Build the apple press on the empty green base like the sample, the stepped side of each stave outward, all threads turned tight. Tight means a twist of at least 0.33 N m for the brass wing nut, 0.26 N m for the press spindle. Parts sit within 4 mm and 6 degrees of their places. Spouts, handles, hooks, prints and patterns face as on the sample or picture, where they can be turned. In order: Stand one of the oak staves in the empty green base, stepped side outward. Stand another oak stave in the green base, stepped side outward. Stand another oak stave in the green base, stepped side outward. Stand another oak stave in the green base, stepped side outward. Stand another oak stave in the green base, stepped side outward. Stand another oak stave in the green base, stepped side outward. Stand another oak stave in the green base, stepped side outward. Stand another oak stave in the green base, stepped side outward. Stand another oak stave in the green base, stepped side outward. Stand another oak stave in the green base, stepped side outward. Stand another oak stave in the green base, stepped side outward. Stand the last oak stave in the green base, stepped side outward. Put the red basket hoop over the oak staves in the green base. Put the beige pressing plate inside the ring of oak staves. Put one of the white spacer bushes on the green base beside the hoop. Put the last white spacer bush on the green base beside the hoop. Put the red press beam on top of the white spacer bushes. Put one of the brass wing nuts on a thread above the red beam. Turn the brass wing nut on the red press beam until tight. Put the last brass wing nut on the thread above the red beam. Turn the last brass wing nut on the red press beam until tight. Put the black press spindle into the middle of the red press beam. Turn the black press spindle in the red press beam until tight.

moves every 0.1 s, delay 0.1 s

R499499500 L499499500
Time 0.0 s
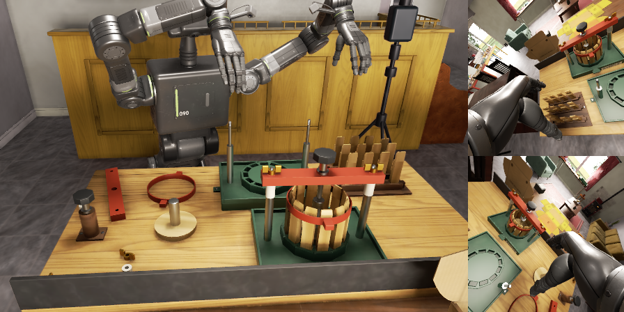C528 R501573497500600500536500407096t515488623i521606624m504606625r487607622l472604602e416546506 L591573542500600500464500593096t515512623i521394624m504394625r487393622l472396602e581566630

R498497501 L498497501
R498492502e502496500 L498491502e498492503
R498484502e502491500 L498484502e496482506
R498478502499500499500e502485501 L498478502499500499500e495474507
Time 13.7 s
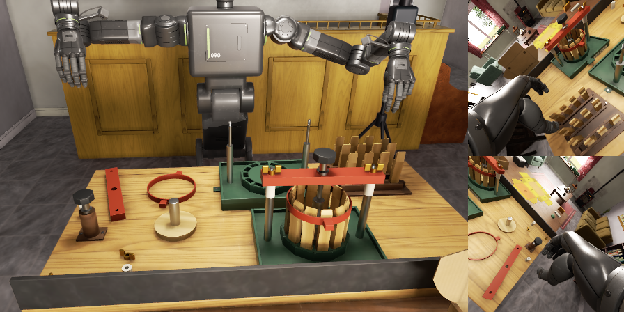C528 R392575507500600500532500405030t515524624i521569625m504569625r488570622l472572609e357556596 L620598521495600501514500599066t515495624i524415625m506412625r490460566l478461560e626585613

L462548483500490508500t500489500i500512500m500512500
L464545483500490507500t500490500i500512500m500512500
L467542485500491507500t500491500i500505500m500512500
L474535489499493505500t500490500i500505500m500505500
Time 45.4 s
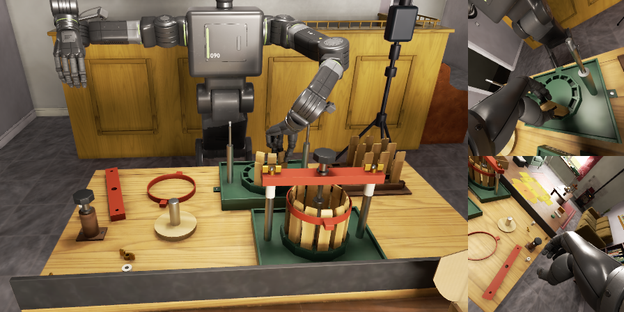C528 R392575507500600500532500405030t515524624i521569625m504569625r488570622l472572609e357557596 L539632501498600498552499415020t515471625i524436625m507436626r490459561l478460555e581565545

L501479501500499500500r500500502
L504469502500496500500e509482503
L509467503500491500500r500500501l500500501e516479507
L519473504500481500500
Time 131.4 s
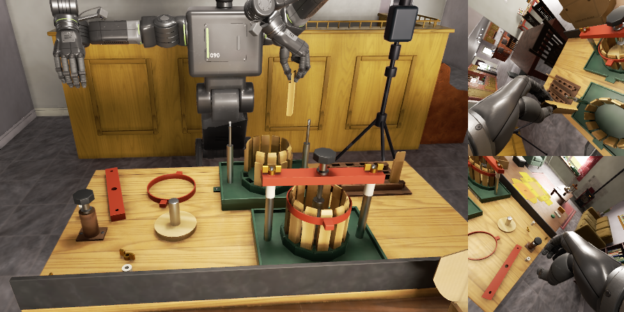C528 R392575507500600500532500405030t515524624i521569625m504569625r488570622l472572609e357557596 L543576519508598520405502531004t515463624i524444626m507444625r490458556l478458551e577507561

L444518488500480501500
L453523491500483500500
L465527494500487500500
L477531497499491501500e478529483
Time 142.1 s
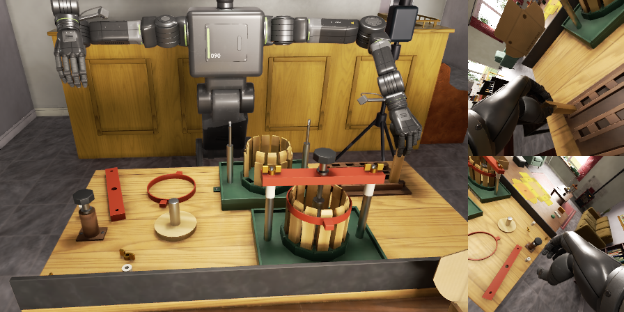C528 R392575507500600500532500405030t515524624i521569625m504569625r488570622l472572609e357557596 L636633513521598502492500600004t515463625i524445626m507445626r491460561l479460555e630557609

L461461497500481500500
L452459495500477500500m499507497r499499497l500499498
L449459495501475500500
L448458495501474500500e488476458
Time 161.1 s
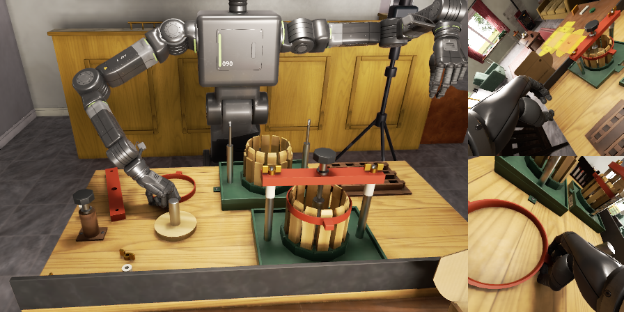C528 R446672488500600500599500487009t517528607i518562608m506543573r490541566l478539560e383592545 L638577491500600500519500598019t515471625i524436626m507436626r490460566l479461560e642554587

Rt502523488i504480487m500500497r500500497
R499496500m500500497r500500497l501500497
R499490500502500500500t502522489i504479488m500500497r500500497
R499482499505500499500m500500497r500500497l501500498
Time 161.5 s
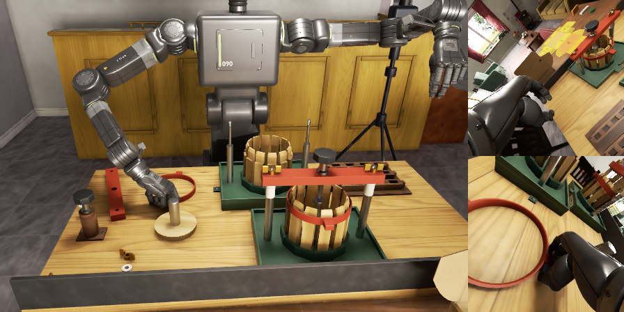C528 R446672488500600500599500487006t518531605i518561606m506544570r490540563l479539557e383592545 L638577491500600500519500598019t515471625i524436626m507436626r490460566l479461560e642554587

R499476499509500498500t503522488m500500497r500500497l500500498
R499469498512500498500
R499466497514500498500i504478486m500500497r500501497l500500498
R500471497513500499500
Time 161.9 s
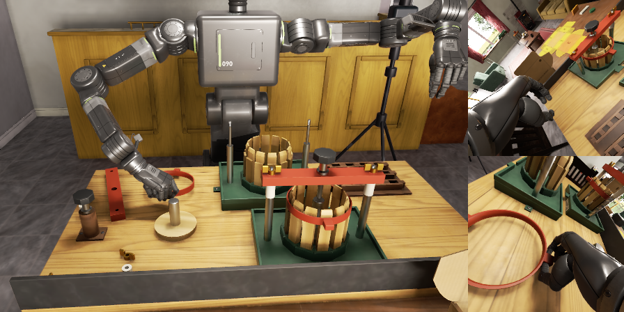C528 R446663488502599511599500487006t517532606i518561608m506544566r490540559l479539554e382589543 L638577491500600500519500598019t515471625i524436626m507436626r490460566l479461560e642554587

R500480498510500499500e503493490
R500489500i504478485m500501498r499501499l500501499
hold
R499499501
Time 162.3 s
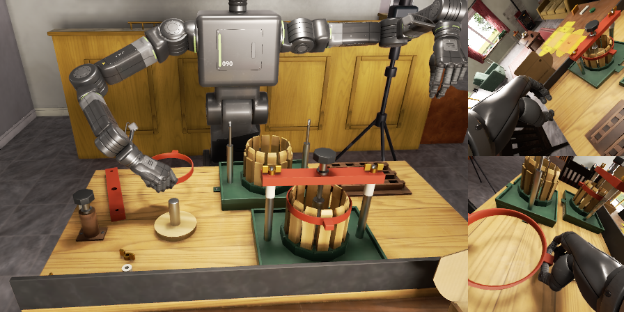C528 R446654487503597524599500487006t517532606i519561608m506544563r490541557l479539552e383586539 L638577491500600500519500598019t515471625i524436626m507436626r490460566l479461560e642554587

Rr500501499l500501499
hold
R501496499
R505489498
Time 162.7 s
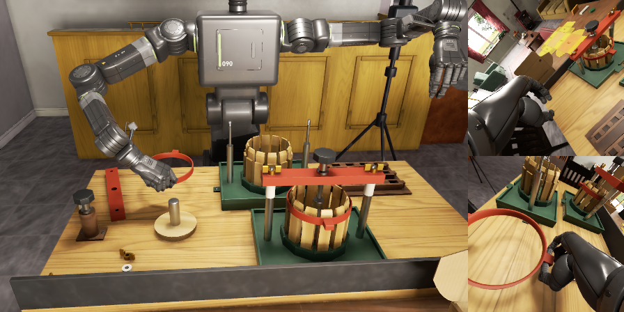C528 R446654488503597524599500487006t517532606i518561608m506545562r490542556l478541551e383586539 L638577491500600500519500598019t515471625i524436626m507436626r490460566l479461560e642554587

R513477495
R522466492500499500500
R530456490500498500500
R535450488500498500500
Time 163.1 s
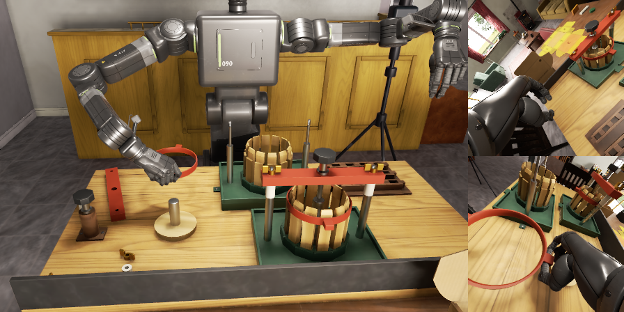C528 R451646486503597524599500488006t517532606i518561608m506545562r490542556l478541551e384585537 L638577491500600500519500598019t515471625i524436626m507436626r490460566l479461560e642554587

R538446486499498499500
R539446486499497499500e520488470
R539446487e522484469
R539445487500498500500
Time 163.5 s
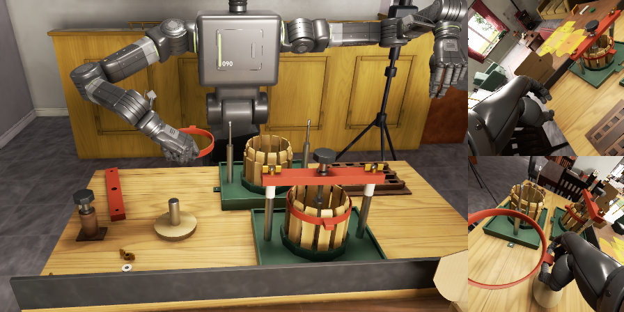C528 R467625480503597523600499491006t517532606i518561608m506545562r490542556l478541551e391581526 L638577491500600500519500598019t515471625i524436626m507436626r490460566l479461560e642554587

R541449489499498500500
R547453493499497499500
R553464501499497499500
R559477510498497499500e537490475
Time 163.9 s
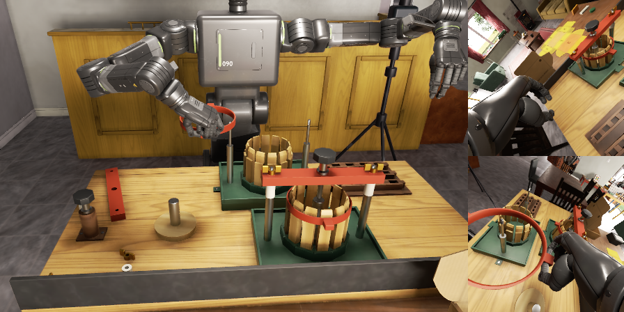C528 R485604475502598522600499495006t517532606i518561608m506545562r490542556l478541551e403574513 L638577490500600500519500598019t515471625i524436626m507436626r490460566l479461560e642554587

R562492518498497499500e537495479
R561504525498496499500e537501483
R557513527498496499500
R552520526498497499500
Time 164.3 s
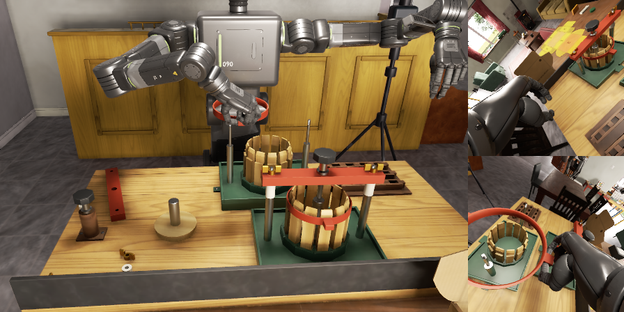C528 R510599481501598520600499500006t517532606i518561608m506545562r490542556l478541551e419572504 L638577490500600500519500598019t515471625i524436626m507436626r490460566l479461560e642554587

R542525522499498499500
R529529516
R517532510500499499500
R509536506
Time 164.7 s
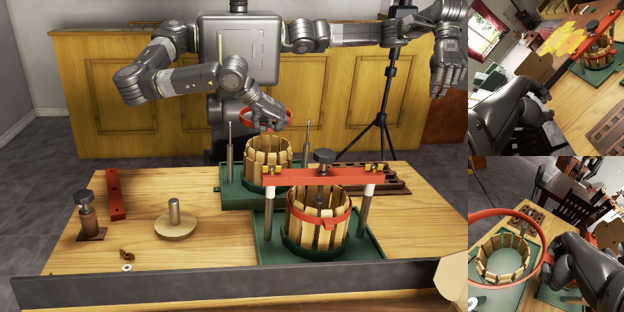C528 R529610490501598518600498503006t517532606i518561608m506545562r490542556l478541551e431578501 L638577490500600500519500598019t515471625i524436626m507436626r490460566l479461560e642554587

R504533503
R500528502
R499517501e500505502
R498507501
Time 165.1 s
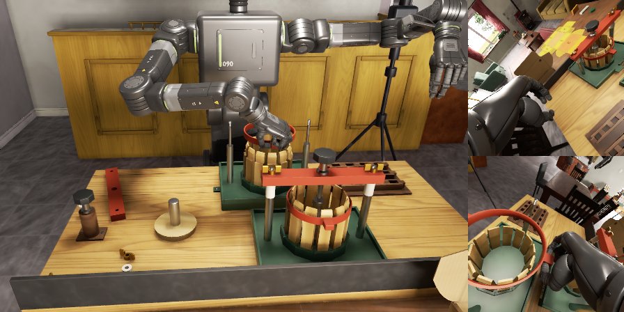C528 R532624492501598518600498504006t517532606i518561608m506545562r490542556l478541551e433585503 L638577490500600500519500598019t515471625i524436626m507436626r490460566l479461560e642554587

R499500500
hold
hold
hold
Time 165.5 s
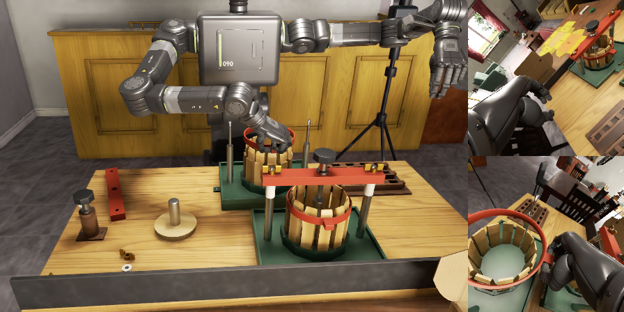C528 R532626492501598518600498504006t517532606i518561608m506545562r490542556l478541551e433585503 L638577490500600500519500598019t515471625i524436626m507436626r490460566l479461560e642554587

hold
R498498502
hold
hold
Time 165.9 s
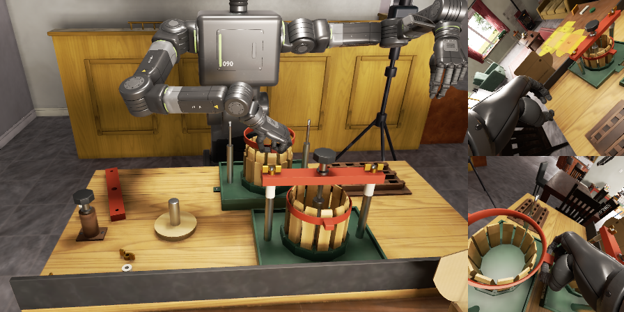C528 R531626492501598518600498504006t517532606i518561608m506545562r490542556l478541551e433585503 L638577490500600500519500598019t515471625i524436626m507436626r490460566l479461560e642554587

hold
R499501500499500501500
R499504500
R499507500
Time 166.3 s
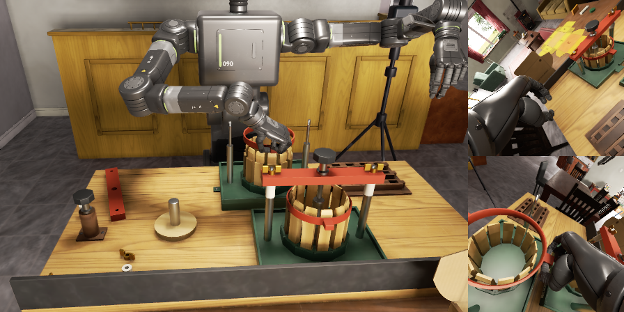C528 R531626492501599517600499504006t517532606i518561608m506545562r490542556l478541551e433585503 L638577490500600500519500598019t515471625i524436626m507436626r490460566l479461560e642554587

R499509501
R499508501
R499507501
R499508501
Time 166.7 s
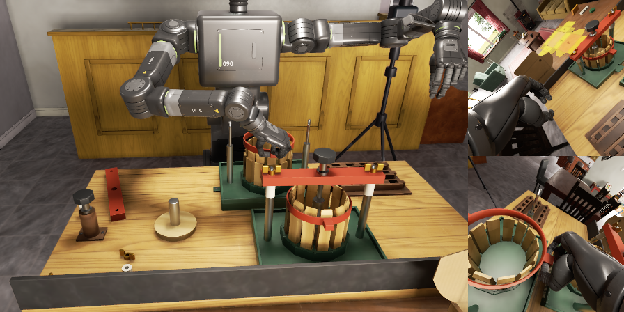C528 R531630492500599517600499504006t517532606i518561608m506545562r490542556l478541551e433587504 L638577490500600500519500598019t515471625i524436626m507436626r490460566l479461560e642554587

R499510501
R499511501t505521488l500501500
R499510501
R499506501
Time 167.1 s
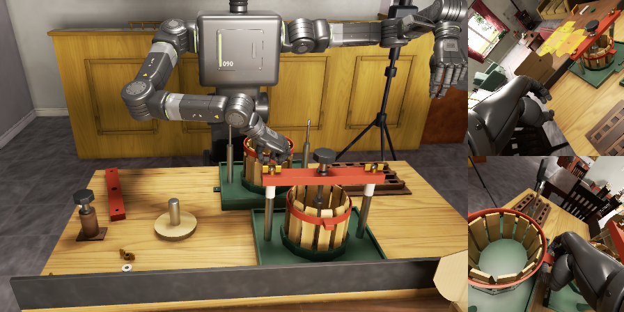C528 R531635492500599517600499504006t518532606i518561608m506545562r490542556l478541551e433589505 L638577490500600500519500598019t515471625i524436626m507436626r490460566l479461560e642554587

hold
hold
hold
R500500500500496500500
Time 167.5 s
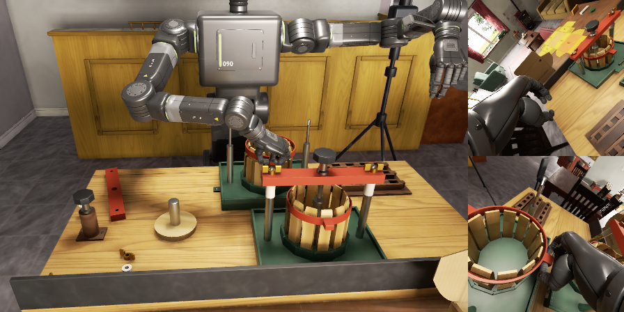C528 R531636492500599517600499504006t519532606i518561607m506545562r490542556l478542551e433590505 L638577490500600500519500598019t515471625i524436626m507436626r490460566l479461560e642554587

R501503500500492500500
R500505500500493500500
R499505501t501517492i503483490
Rt500506497i501493497
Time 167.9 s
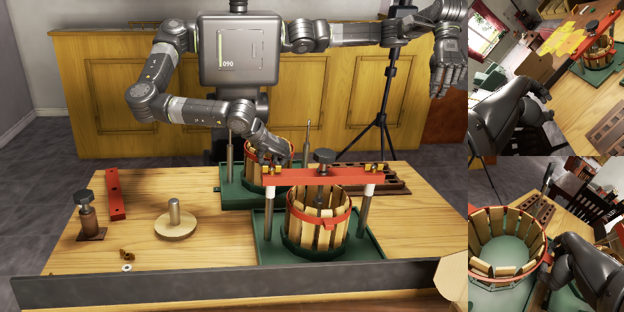C528 R532638491499599516599499512006t520532606i518561607m506545562r490542556l478542551e436591505 L638577490500600500519500598019t515471625i524436626m507436626r490460566l479461560e642554587

R499500501t500499500i500499500
Ri500501500
Rt500498500i500501500
Rt500497500i500501499
Rt499494500i499505499m500500502r500499501l500499501
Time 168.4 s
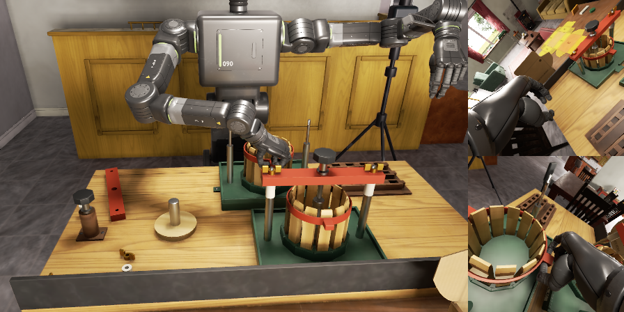C528 R532638492499599516599499512009t520530607i518563608m506545562r490542556l478542551e436591505 L638577491500600500519500598019t515471625i524436626m507436626r490460566l479461560e642554587

Rt498491499i499509499m500499506r500497503l500500503
Rt498495500i499507500m500499508r500498506l501498505
Rt498499500i499503500m500499507l501499503
R499497501m500500503r500500503l501498503
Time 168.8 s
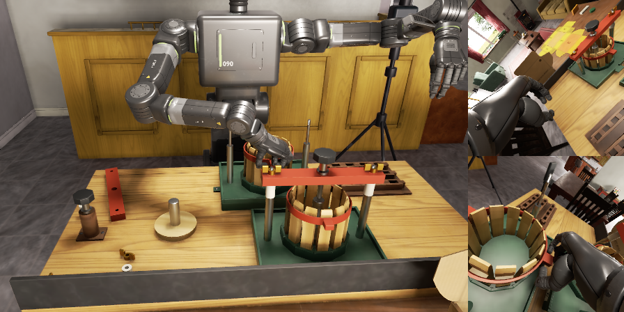C528 R532638492499599517599499512021t518522606i517571607m506544568r490540559l478541554e436591505 L638577490500600500519500598019t515471625i524436626m507436626r490460566l479461560e642554587

R499490501m500500503r500500502l501499503
R499479500m500500504r500500502l501499503
R499468500r500500502
R499462501r500500502l500500502
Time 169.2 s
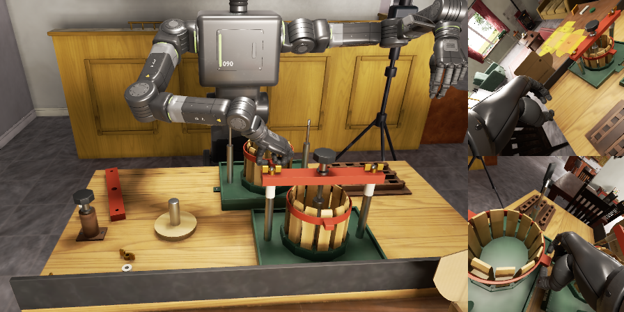C528 R532634491499599516599499512020t517523607i517571607m506543573r490540563l479539558e436589505 L638577490500600500519500598019t515471625i524436626m507436626r490460566l479461560e642554587

R499459501r500500502e499478492
R499459501
R498459501
R499460501
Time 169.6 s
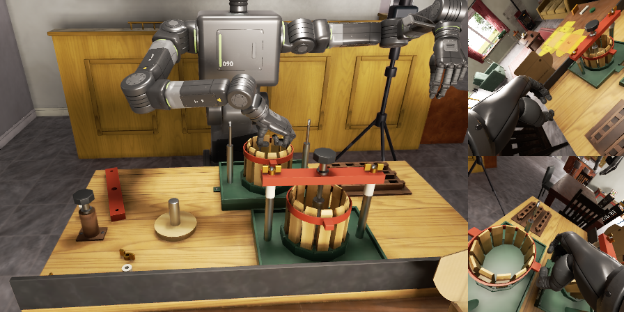C528 R532618491499599516599499512019t517523607i517571607m506543575r490540566l479539560e435581502 L638577490500600500519500598019t515471625i524436626m507436626r490460566l479461560e642554587

R499465501
R499473501
R499484501
hold
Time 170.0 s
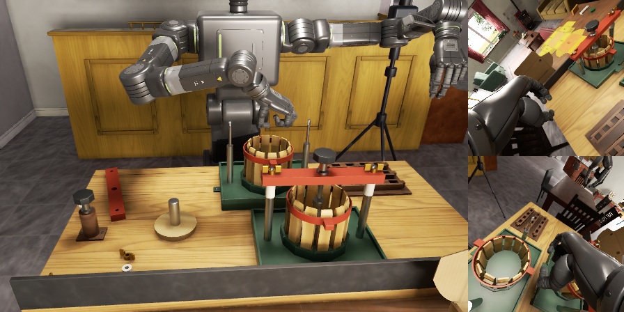C528 R532604492499599516599499512019t517523607i517571607m506543575r490540566l479539560e436574500 L638577490500600500519500598019t515471625i524436626m507436626r490460566l479461560e642554587

hold
hold
Rt500500501i500501502
Rt501495508i500508511m499501511
Rt502482516i501521517m498510531
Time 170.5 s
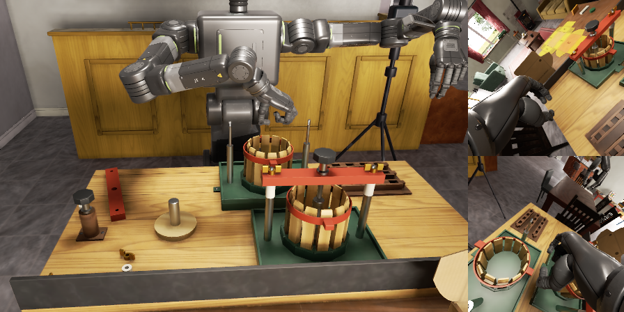C528 R532603492499599516599499512020t517523607i517572609m506543575r490540566l479539560e436574500 L638577490500600500519500598019t515471625i524436626m507436626r490460566l479461560e642554587

Rt499471515i505528513m499538546
Rt500472507i505521505m501559536
Rt498483501i506509501m502545517
Rt498493499i503505499m502526502
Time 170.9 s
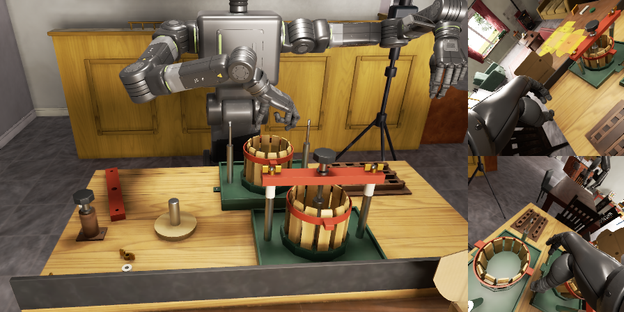C528 R532603492499599517599499512089t517492624i521602625m505589625r490540566l479539560e436574500 L638577490500600500519500598019t515471625i524436626m507436626r490460566l479461560e642554587

Rm500511500
Rt499499500m500506500
hold
hold
R496496499t500505502i501497500m500495500
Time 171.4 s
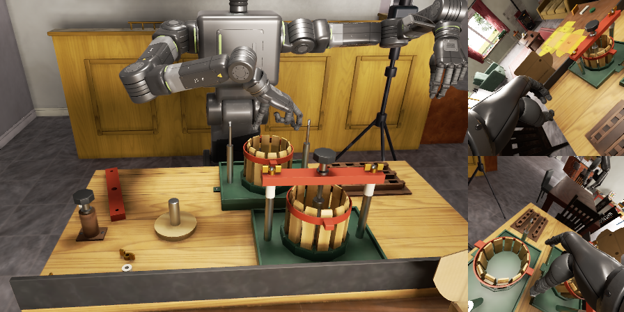C528 R532603492499599517599499512096t515488623i523602626m506606626r490540566l479539560e436574500 L638577490500600500519500598019t515471625i524436626m507436626r490460566l479461560e642554587

R492495498t500511502i501491500m500489500
R481501494499501499500t500513501m500489500
R470511489498501499500t500511500i500495498m500489500
R458519484497501500500t500509500i500493499m500488500e466507511
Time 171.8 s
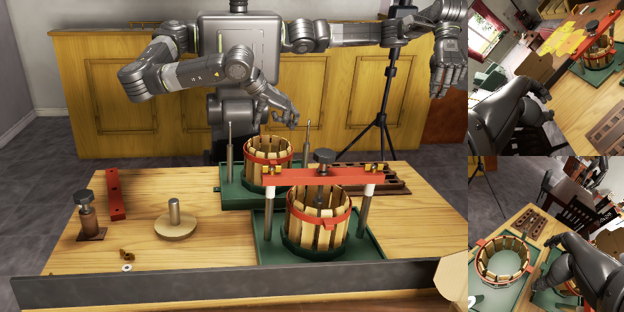C528 R529603490499599516599499511082t515498625i524593626m506596625r490540566l479539560e433574500 L638577490500600500519500598019t515471625i524436626m507436626r490460566l479461560e642554587

R450523481497501500500t500511500i500489500m500488500e462507514
R445525480497502500500t500511500i500488500m500488500
R445526479497502500500t500510500i500490500m500495500
R446525479496501501500t500502500i500495500m500495500
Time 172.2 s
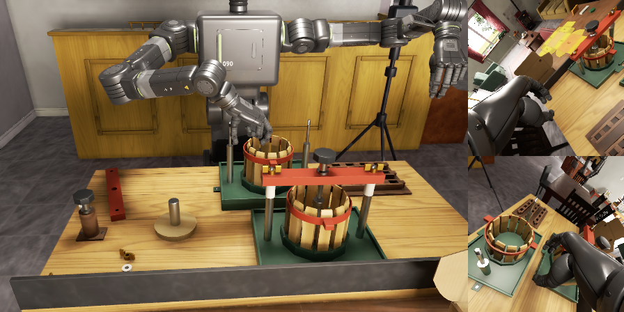C528 R509612482500599512600499509056t515511625i524582626m506582626r490540566l479539560e418578506 L638577490500600500519500598019t515471625i524436626m507436626r490460566l479461560e642554587

R446525479496501501500t500502500i500497500m500497500
R446525479496502500500t500499500i500499500m500499500
R445526479496502500500t500510498i499494499m500495498r500500499l500500499e475504519
R445526479496501500500t500502500i500500499m500499500r500501500e479502517
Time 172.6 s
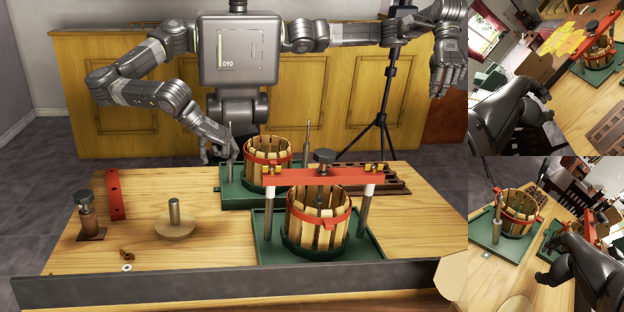C528 R487623473500600506600499507047t515515625i524576626m506577626r490540566l479539560e405582514 L638577490500600500519500598019t515471625i524436626m507436626r490460566l479461560e642554587

R447524479497501500500t500506499i500498499m500496499
R454523482497502500500t500498501i500503501m500501501r500500501
R461520485497502501500t500498500i500502501
R475519491
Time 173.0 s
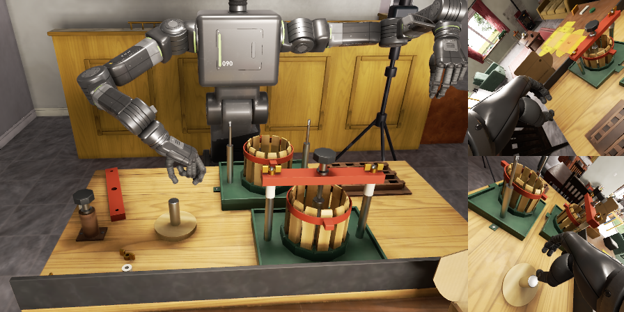C528 R466633464501600502600499505039t515520624i524574625m506574625r490541566l478539559e397583521 L638577490500600500519500598019t515471625i524436626m507436626r490460566l479461560e642554587

R488517496m500501500l500500501
R496511499
hold
hold
